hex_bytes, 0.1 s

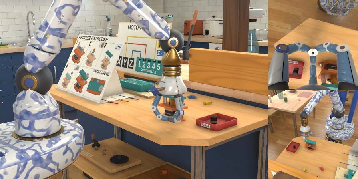R 110 344 1063, 0 100 0, -34 0 94, 19, tips 0 -19 132, 15 8 132, -15 8 132. Base. Camera 375, -1 22 98, 100 3 0

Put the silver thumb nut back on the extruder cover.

7FD80B6FB7FF8096B6F838008008008008008007F180B808800800800
